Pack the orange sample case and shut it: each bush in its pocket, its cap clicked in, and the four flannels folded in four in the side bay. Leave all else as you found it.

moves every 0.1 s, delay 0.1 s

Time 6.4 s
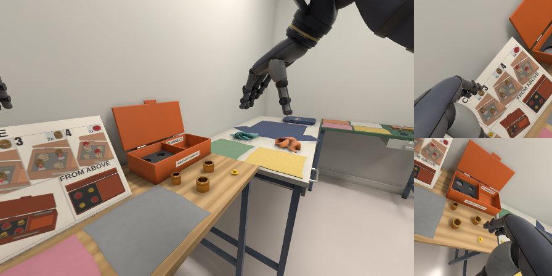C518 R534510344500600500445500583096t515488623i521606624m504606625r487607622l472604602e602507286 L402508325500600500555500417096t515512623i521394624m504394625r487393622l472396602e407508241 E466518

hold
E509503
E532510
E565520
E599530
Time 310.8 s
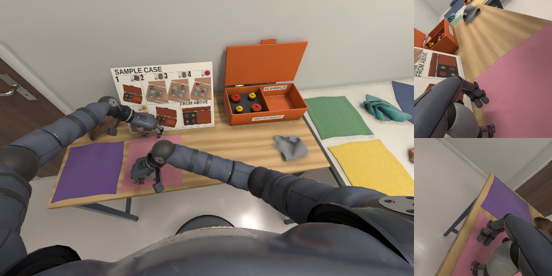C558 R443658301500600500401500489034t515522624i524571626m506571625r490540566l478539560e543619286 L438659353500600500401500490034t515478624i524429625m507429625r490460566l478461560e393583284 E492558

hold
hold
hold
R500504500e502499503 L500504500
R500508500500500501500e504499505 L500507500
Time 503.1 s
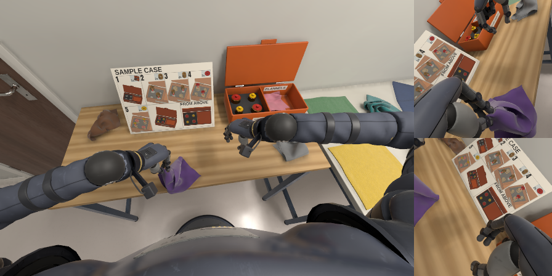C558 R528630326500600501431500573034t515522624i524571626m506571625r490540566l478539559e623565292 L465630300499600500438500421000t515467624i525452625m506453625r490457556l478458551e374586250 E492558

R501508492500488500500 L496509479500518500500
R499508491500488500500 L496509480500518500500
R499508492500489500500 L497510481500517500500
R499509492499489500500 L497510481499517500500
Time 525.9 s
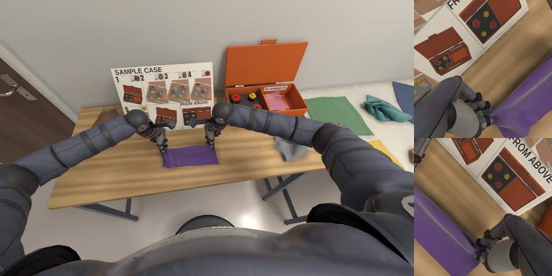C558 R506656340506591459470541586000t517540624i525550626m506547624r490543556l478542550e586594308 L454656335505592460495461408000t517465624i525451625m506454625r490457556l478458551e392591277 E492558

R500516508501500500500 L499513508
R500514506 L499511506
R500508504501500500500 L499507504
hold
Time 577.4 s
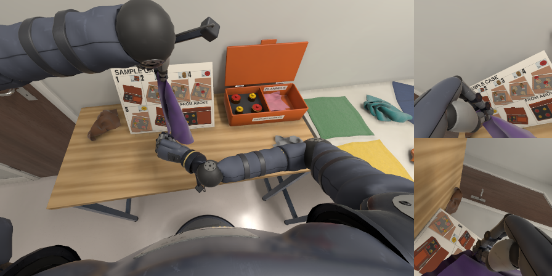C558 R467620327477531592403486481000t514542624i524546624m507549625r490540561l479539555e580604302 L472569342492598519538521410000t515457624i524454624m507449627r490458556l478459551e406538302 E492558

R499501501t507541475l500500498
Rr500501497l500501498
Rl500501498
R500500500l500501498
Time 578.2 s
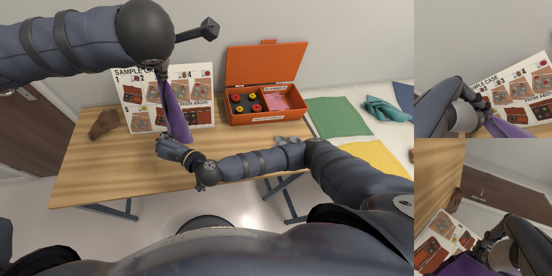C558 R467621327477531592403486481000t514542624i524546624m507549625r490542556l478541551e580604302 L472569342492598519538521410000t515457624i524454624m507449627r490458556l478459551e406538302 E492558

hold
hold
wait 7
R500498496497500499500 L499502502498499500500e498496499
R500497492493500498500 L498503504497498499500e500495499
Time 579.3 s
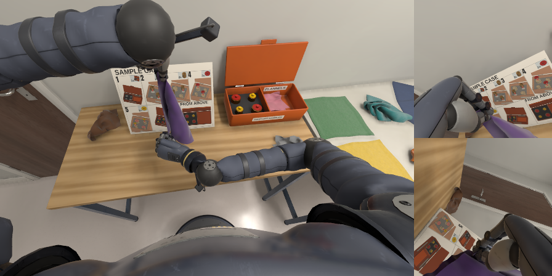C558 R467621327477533592403486481000t514542624i524546624m507549625r490543556l478541551e580604303 L472569343492598518538520410000t515457624i524454624m507449627r490458556l478459551e405538302 E492558

R500495488489500497500 L496505506495497499500e500495499
R500494486486500496500 L495507507493497499500e500496499
R500493484484499496500 L495510508492497498500e500497499
R500492483483499496500 L494508510493496498500e500496499
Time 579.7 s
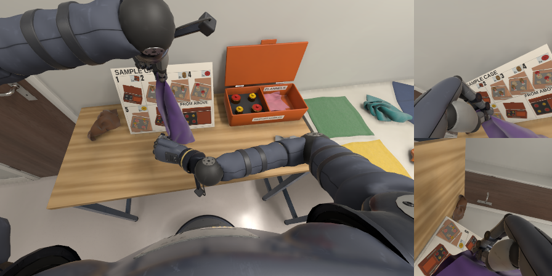C558 R467619321479551583402488483000t514542624i524546624m507549626r490543556l478541551e578601307 L470572345493599509542511410000t515456624i524454624m507449628r490458556l478459551e405536302 E492558

R500491483483500496500 L494510510493496499500e500494499
R500490483484500495500 L494512509492496499500e501492499
R500488483484500495500 L494513509492496498500e502491499
R500488484483500495500 L494514509493496498500e501497500
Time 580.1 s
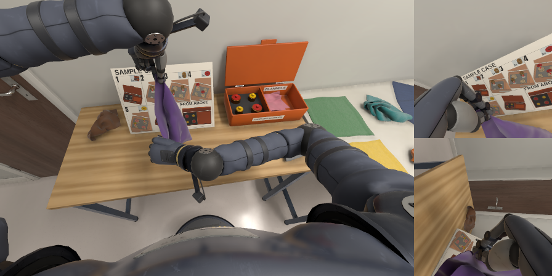C558 R467616313483571569402490485000t514542624i524546624m507549626r490543556l478541551e573596311 L467577349495600497548500412000t515456624i524454624m507449628r490458556l478459551e405533301 E492558

R500487485483500496500 L494515508493497499500
R500486487483499496500 L494516507492497499500
R500485487483499495500 L494517506492496498500
R500485488483500495500 L494517505493496498500
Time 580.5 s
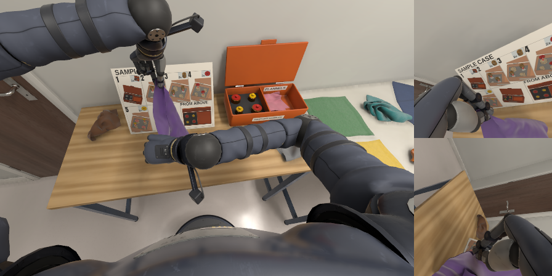C558 R467610306487586549401493486000t513543624i524545624m507549626r490543556l478541551e569591315 L465584352498599485552489415000t515456624i524454624m507449628r490458556l478459551e406536302 E492558

R500485489483500495500 L494518504493496499500
R500485491483500496500 L494518502493496499500
R500486493483500496500m497478485 L495518501492496499500
R499486494484499495500 L495517500492497499500
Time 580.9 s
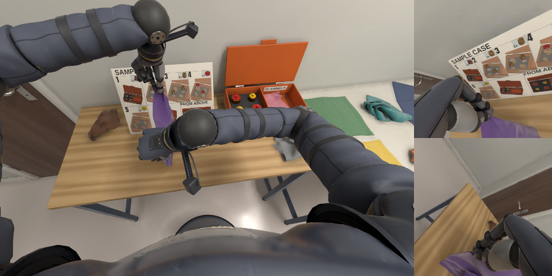C558 R468605301493596526401496487000t513543624i524545624m507549626r490543556l478541551e565588318 L462591353501597475557479421000t515456624i524454624m507449628r490458556l478459551e407540303 E492558

R499487495484499495500 L495516499493497498500
R499488496484500496500 L495515498493496498500
R499490496487500497500 L496512498494497499500
R499492497491500498500 L498509498496498500500
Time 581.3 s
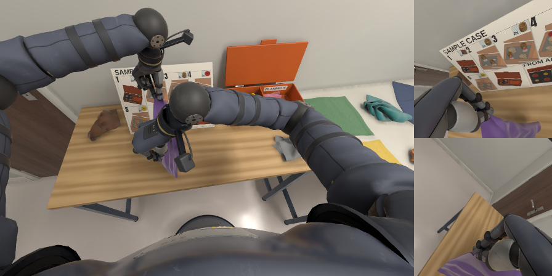C558 R468600299499600505401499487000t513543624i524545624m506549626r490543556l478541551e562585320 L461598352505593465560469426000t515456624i524454624m507449628r490458556l478459551e407544303 E492558

R500496498495500498500 L499505499498499500500
hold
R500500500
hold
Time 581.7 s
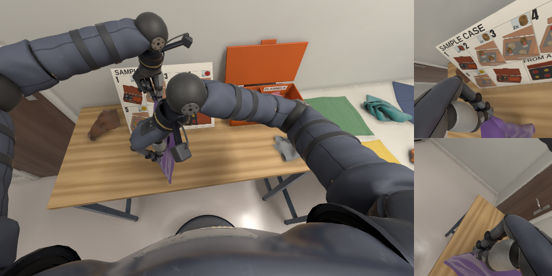C558 R468599298500600501401500487000t513543624i524545624m506549626r490543556l478541551e561585320 L460599351505593463560468427000t515456624i524454624m507449628r490458556l478459551e407545304 E492558

hold
hold
hold
hold
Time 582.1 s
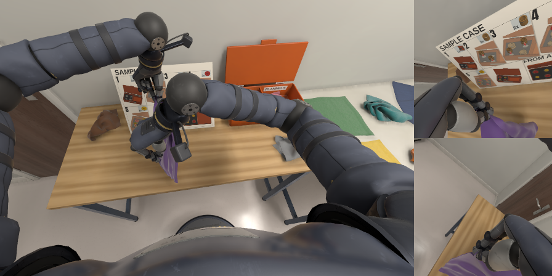C558 R467599298500600501401500487000t513543624i524545624m506549626r490543556l478541551e561585320 L460599351505593463560468427000t515456624i524454624m507449628r490458556l478459551e407545304 E492558

hold
hold
hold
hold
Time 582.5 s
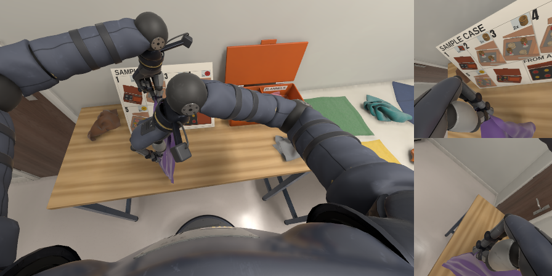C558 R468599298500600501401500487000t513543624i524545624m506549626r490543556l478541551e561585320 L460599351505593463560468427000t515456624i524454624m507449628r490458556l478459551e407545304 E492558

hold
hold
hold
hold
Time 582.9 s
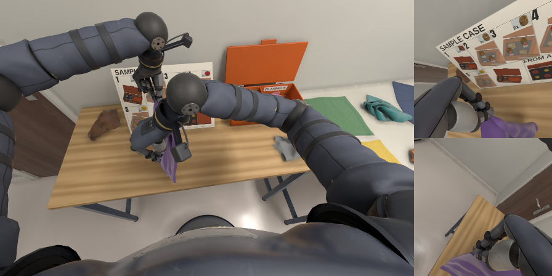C558 R468599298500600501401500487000t513543624i524545624m506549626r490543556l478541551e561585320 L460599351505593463560468427000t515456624i524454624m507449628r490458556l478459551e407545304 E492558

hold
hold
hold
hold
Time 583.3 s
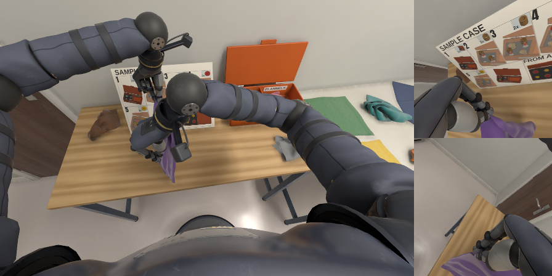C558 R468599298500600501401500487000t513543624i524545624m506549626r490543556l478541551e561585320 L460599351505593463560468427000t515456624i524454624m507449628r490458556l478459551e407545304 E492558

hold
hold
hold
hold
R509501501 L508500501
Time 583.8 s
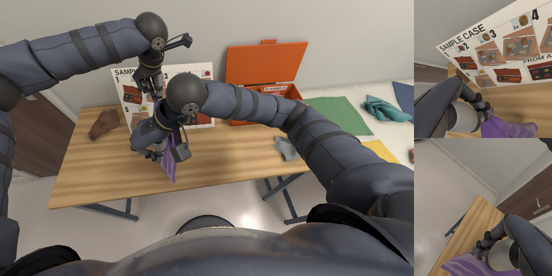C558 R468599298500600501401500487000t513543624i524545624m506549626r490543556l478541551e561585320 L460599351505593463560468427000t515456624i524454624m507449628r490458556l478459551e407545304 E492558

R518502503 L518501502501501500500e513496506
R526502504 L526503503502501500500
R530503504 L531502504502501500500
R531503505 L532503505502501500500
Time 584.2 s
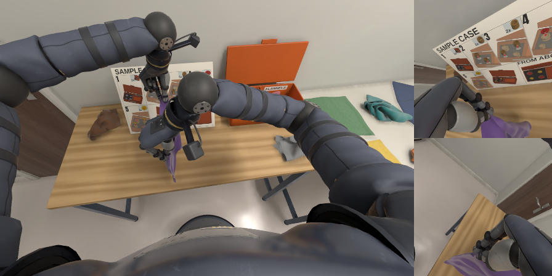C558 R475599299500600501401500487000t513543624i524545624m506549626r490543556l478541551e571585319 L468599352505593465560469426000t515456624i524454624m507449628r490458556l478459551e415544307 E492558

R531503505 L531503505502501500500
R530503505 L530503504502501499500
R531504505 L531503503502501499500
R531503504 L531503504503501500500
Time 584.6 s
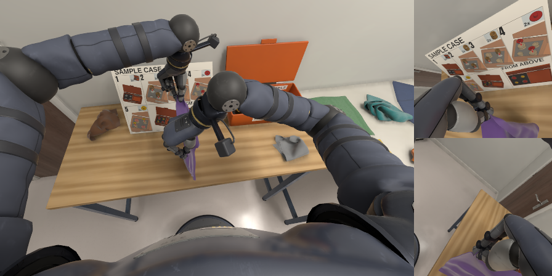C558 R489600301500600501401500487000t514544624i524545624m506550626r490543556l478541551e586585314 L481600355505594467558471424000t515456624i524454624m507449628r490458556l478459551e425545311 E492558

R531503505 L531503504503502500500
R531503505 L531503504e526499504
R531503505 L531503504502501499500
R530503505 L531503504503501500500
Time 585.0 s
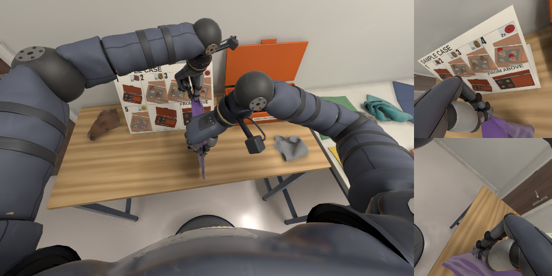C558 R502603304500600501401500487000t514544624i524545624m506550626r490543556l478541551e600584306 L495602357504595470557473422000t515456624i524454624m507449628r490458556l478459551e437547313 E492558

R529506504 L529505503503502500500
R520512503 L520512503503502499500
R508521501 L508521501503502499500
R494526500 L495526499504503499500
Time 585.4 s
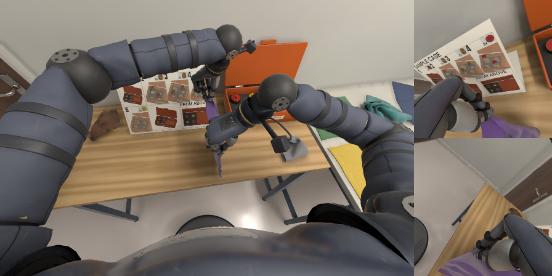C558 R512607305500600501401500487000t513544623i524545624m506550626r490543556l478541551e609584299 L504607358504596473555476420000t515456624i524454624m507449628r490458556l478459551e444550313 E492558

R485526499500500498500 L485526498504503500500
R480525498500500495500 L480525497503502500500e478509498
R478524497501500494500 L479523497503502500500e479508498
R478522496501500494500 L479522496503502500500e477507497
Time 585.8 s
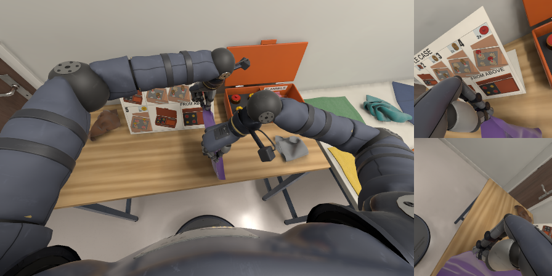C558 R506617305505600500401505487000t514544623i524545624m506550626r490543556l478541551e602590302 L499617357503598478552480417000t515456624i524454624m507449628r490458556l478459551e437554312 E492558

R478522497501500494500 L479522496503501500500
R477522496501500493500 L478522496503501500500
R476521497502500493500 L477521497503502500500
R475520497502500493500 L476521496503503500500
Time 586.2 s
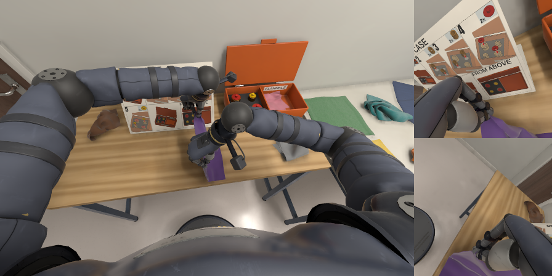C558 R497626303514599502402514487000t514544623i524545624m506550626r490543556l478541551e588596306 L490626356502598483550484415000t515456624i524454624m507449628r490458556l478459551e428558311 E492558

R475520496501500492500 L476520496
R474519496501500492500 L476519496502502500500
R474519496502500492500 L476520496503502500500
R474519496502500492500 L475519496503502500500e478505491
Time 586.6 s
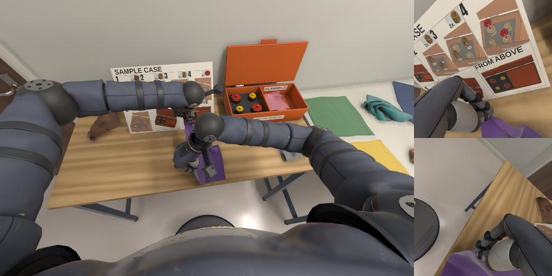C558 R487635302526597503404526487000t514544623i524546624m506550626r490543556l478541551e572599309 L480635355501599486547487413000t515456624i524454624m507449628r490458556l478459551e418562307 E492558

R474519496502500492500 L475519496502502500500e480505491
R474519496501500491500 L475518496502502499500e479505490
R474519496501500491500 L475519496502502500500
R473519497502500492500 L475518497502502500500
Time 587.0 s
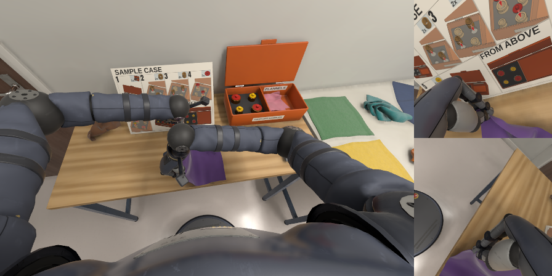C558 R476644301539592505409539487000t514544623i524546624m506550627r490543556l478541551e555601310 L469643353502599489544490411000t515456624i524454624m507449628r490458556l478459551e410564303 E492558

R474519496502500492500 L475519496502502500500
R474519496501500491500e460496497 L475518496502502500500
R474518496501500491500e459492496 L475518496501502500500
R473518497502500492500e459493492 L476518496501502500500
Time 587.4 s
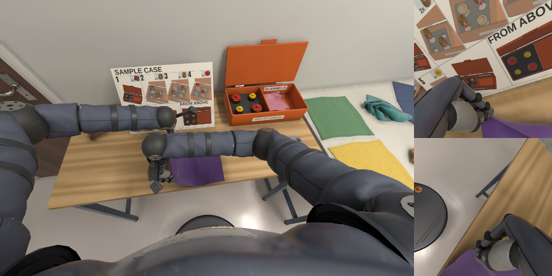C558 R465652299550586506415551488000t514545623i524546624m506550627r490543556l478541551e538599308 L458651352501600492542492409000t515455624i524454624m507449628r490458556l478459551e402567298 E492558

R475518496502500492500 L476518497501502500500
R479515496501500493500 L480515497501502500500
R484511497501500495500 L484511498
R491506499 L492505499501501500500
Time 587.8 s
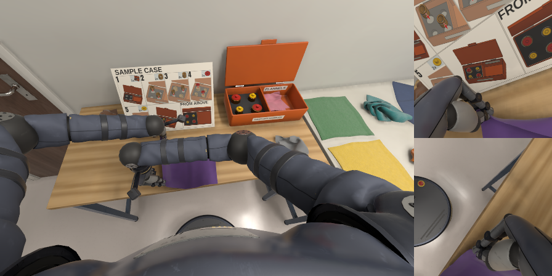C558 R456659298560579508421561489000t514545623i524546624m506550627r490543556l478541551e523598303 L449658350501600492539493408000t515455624i524454624m507449627r490458556l478459551e397570294 E492558

L498502499
hold
hold
hold
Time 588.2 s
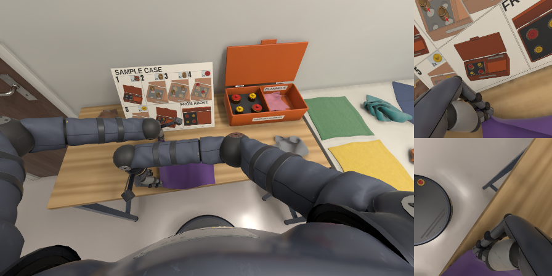C558 R454660298561579508422561490000t514545623i524546624m506550627r490543556l478541551e522598302 L448659350501600493538493408000t515455624i524454624m507449627r490458556l478459551e396570293 E492558

hold
hold
Re499496503
Re498490508
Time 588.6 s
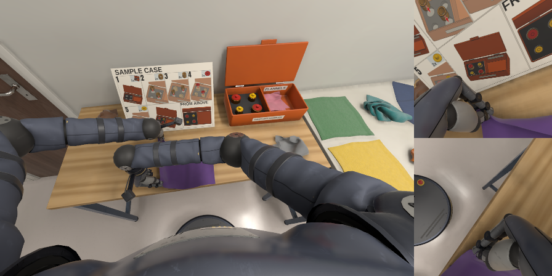C558 R455660298561579508422561490000t514545623i524546624m506550627r490543556l478541551e522597303 L448659350501600493539493408000t515455624i524454624m507449627r490458556l478459551e397570294 E492558

R500500500e497486510 Lt506461476e501497502
R499500500t506531482i495487493m498483488r500500501l500500501 L499500501t505468482i494513493m497520487r500500501l500500501
Rt503509495i499501499m500499495r500499502 L498500501t502490494i499498499m499503494r500502503
R498500500t502486501i500518501m500514500r500496506l501498505 L498500500t500514501i500483502m500486499r500501505l500501505
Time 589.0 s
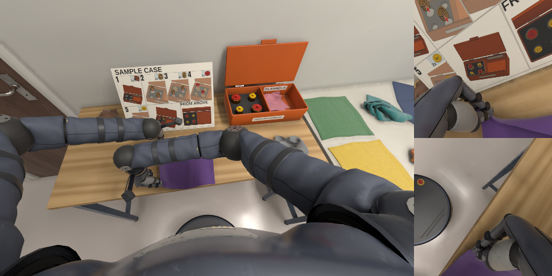C558 R454660298561579508422561490000t513545623i523547624m506551627r490543556l478542551e521594305 L448660350501600493538493408000t515455624i525453625m507448628r490458557l478458552e397569294 E492558

Rt502479502m500516500r500498505l501498504 L498500500t500521501i500481501m500483498r500502508l501502507
R498500499t502475502i501520500m500518499r500499504l500499503 L497501501t500524502i500480500m500485498
R498500499t500486501i500512500m500510499r500500502l500500502 L497501501t500513500i499489499m500493499r500501505
Rt500497500i500506500m500503499r500500502 L498501500t500503500i499496500m500499500r500500502
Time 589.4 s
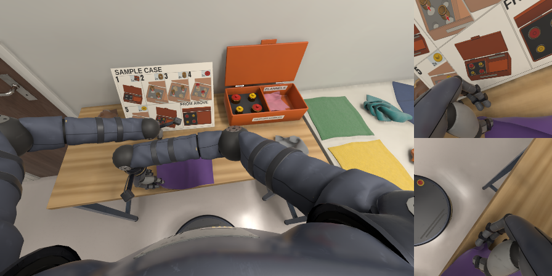C558 R454660297561579508422561490027t515525624i524566625m506568625r490540562l478540556e521594305 L446660351501600493538493408028t515475624i525432625m506431625r490460565l479461558e396569294 E492558

R498499500i500501501m500499501r500500502l500500502 L498501500i499501500l500500501
R498499500r500500502 L498501500
R498500500i500499500m500499500r500500502l500500502 L498500500t500499500
Rm500499500r500500502 L499500500
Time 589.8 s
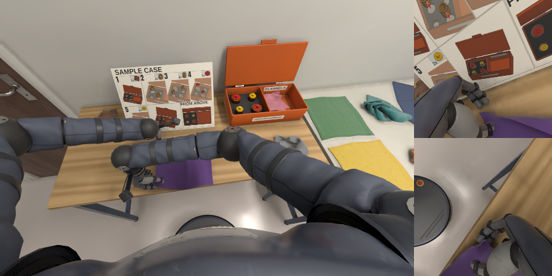C558 R453659297561579508422561490029t515525624i524569626m506569626r490540564l478540558e520594304 L446660351501600493538493408029t515476624i524431625m506431625r490460566l479461559e396569293 E492558

Rl501500501
L500500500
Rl501499501
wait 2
R498496499500500503500 L497495499501501500500
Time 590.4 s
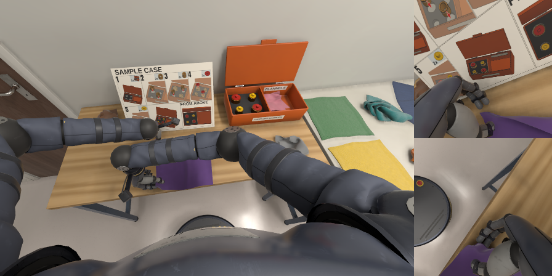C558 R453660297561579508422561490029t515525624i524568625m506568625r490540566l479539560e520594304 L445660351501600493538493408029t515475624i524431625m506431625r490460566l479461560e396569293 E492558

R495492498499500506500 L494488498502502500500
R493488498499500510500 L491482498504503500500
R493485497498500513500 L490479497505505501500
R498484498498500514500 L493480495504509501500e484486489
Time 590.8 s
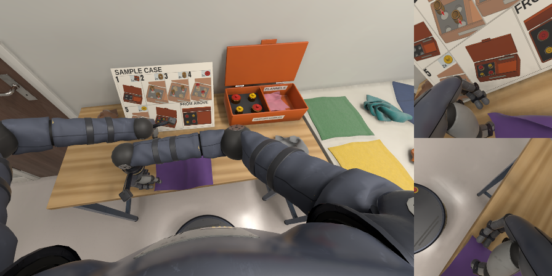C558 R450655297550587507414550489029t515525624i524568625m506568625r490540566l479539560e525594307 L442654350500600498534498406029t515475624i524431625m506431625r490460566l479461560e390566289 E492558

R505484498498500514500 L498482495502512500500e485483490
R510485499498500513500 L501486494501515500500
R513487499498500512500 L503488494500516500500
R514488499498500511500 L504489494500516500500
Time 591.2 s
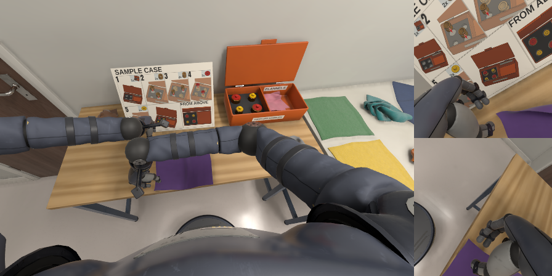C558 R452649296532595505406532488029t515525624i524569625m506568625r490540566l479539560e538596311 L442647348500600501514501401029t515475624i524431625m506431625r490460566l479461560e385560285 E492558

R515489499498500511500 L504490494500516500500
R515490500499500510500 L505491495500517500500
R517491501499500508500 L506493496499517500500
R519494501499500507500 L507494496499516500500e498488499
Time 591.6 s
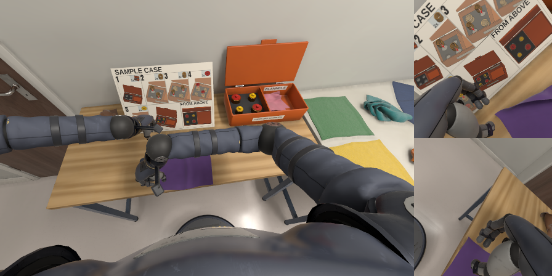C558 R458645296517598503402518487029t515525624i524569625m506568625r490540566l479539560e551598312 L444643346499600500489500401029t515475624i524431625m506431625r490460566l479461560e382556283 E492558

R520496502499500506500e530506496 L507496496500516500500e499488500
R521498503499501505500e529510492 L508496497500516499500
R523499503499501503500e529508492 L509497498500516499500
R524500503499501503500 L509498498500516500500
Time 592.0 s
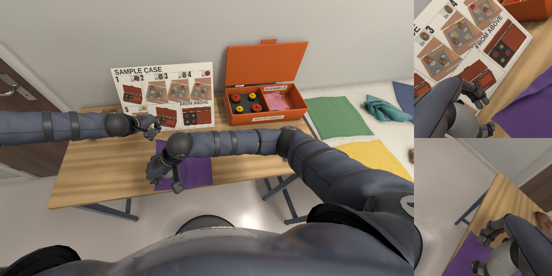C558 R467643297510600502401510488029t515525624i524568625m506568625r490540566l479539560e564601309 L447642344500600500466500406029t515475624i524431625m506431625r490460566l479461560e382551283 E492558

R523500503 L509499497500516500500e503492504
R523500503500500502500 L510500497500516500500e503495504
R524500503500501503500 L509500498500516500500e503497504
R524500503499501503500e519499494 L509499498500516500500e505494506
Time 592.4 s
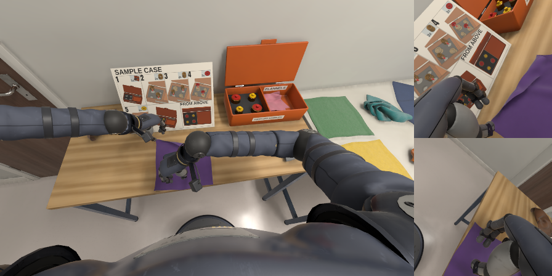C558 R477644298506600501401506489029t515525624i524568625m506568625r490540566l479539560e577601307 L451642343500600500445500417029t515475624i524431625m506431625r490460566l479461560e383549285 E492558

R524500503499501503500e529495493 L510498497500517500500e508490508
R523500503e529493492 L510499497499516500500e510487510
R523500503500500503500 L509499498500515500500e514483513
R519501502 L508500497500513500500e515483513
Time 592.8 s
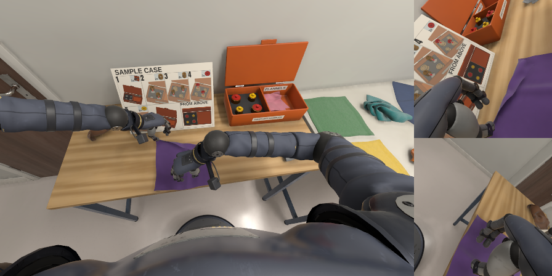C558 R486643299502600501401502490029t515525624i524569625m506568625r490540566l479539560e589599303 L455641342500600500427500432029t515475624i524431625m506431625r490460566l479461560e387543289 E492558

R514500502500501502500 L505499499500510500500e515483512
R507499501
L500499500
hold
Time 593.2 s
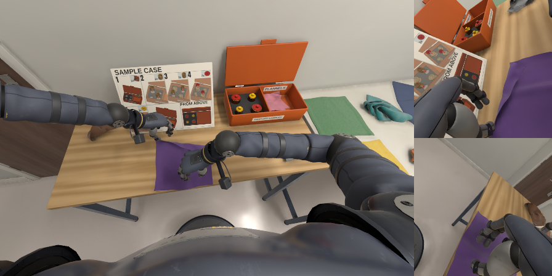C558 R490644300500600501400500490029t515525624i524569625m506568625r490540566l479539560e593598302 L456641342500600500421500439029t515475624i524431625m506431625r490460566l479461560e391539292 E492558

hold
R500501499t500497500i500503500m500503500 L504503498500505500500t500505500i500495500m500495500e502503502
R501501497 L509505497500510500500t500513500i500487500m500487500e498515500
R501500496 L512505496500512500500t500521500i500479500m500479500
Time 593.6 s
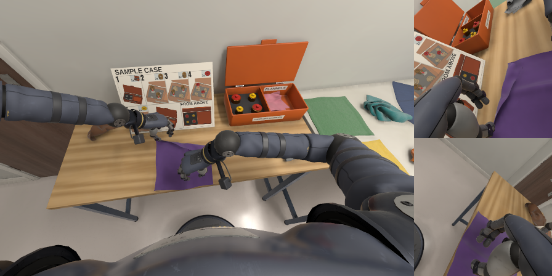C558 R490644299500600501400500490033t515523624i524571625m506570625r490540566l479539560e593598301 L458642341500600500417500444038t515480624i524426625m507426625r490460566l479461560e391541292 E492558

R501499497 L511505495500512500500t500525500i500476500m500475500
R500500496 L510505494500513500500i500482500
R500500496 L510505494500513500500
R501500497 L511505495500513500500
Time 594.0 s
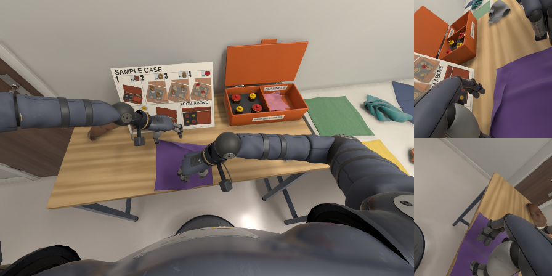C558 R490644298500600501400500490035t515522624i524571625m506571625r490540566l479539560e594598301 L463644339500600500408500460087t515504624i524402625m507402625r490460566l479461560e389551291 E492558

R501500497 L512506496500512500500
R501500497 L512506495500512500500
R500500496 L511506495500513500500
R500500496 L511505495500513499500
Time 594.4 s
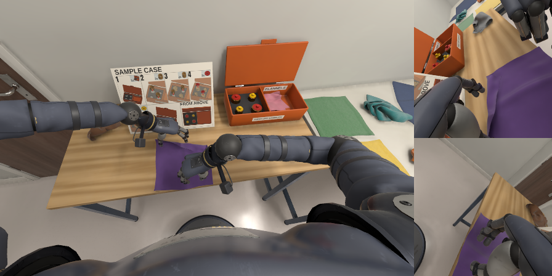C558 R490644297500600501400500490035t515522624i524571625m506571625r490540566l479539560e594598300 L468646337500600500402500478088t515505624i524401625m507401625r490460566l479461560e391558292 E492558

R500500496 L511505495500512499500
R500500496 L511505495500512500500e509508506
R501500496 L511506495500512500500e510506507
R501500497 L512506495500513500500e511508507
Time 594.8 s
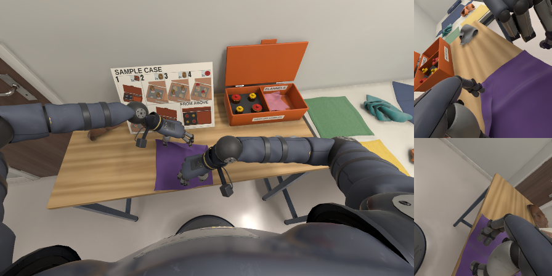C558 R491644295500600501400500490035t515522624i524571625m506571625r490540566l479539560e594599300 L472649335500600500400500496088t515505624i524401625m507401625r490460566l479461560e395562294 E492558

R501500497 L512506496500513500500
R501500495 L511508495500512500500
R501501494 L511510495500511500500
R501502494 L511512495500511500500
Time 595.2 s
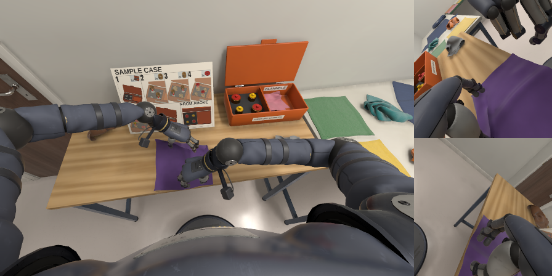C558 R491644293500600500400500490035t515522624i524571625m506571625r490540566l479539560e594599299 L477652333500600500401500514088t515505624i524401625m507401625r490460566l479461560e400567297 E492558

R501502493 L510514495500511500500
R501502493 L509514495500509500500
R500502494 L508512496500508500500
R500501496
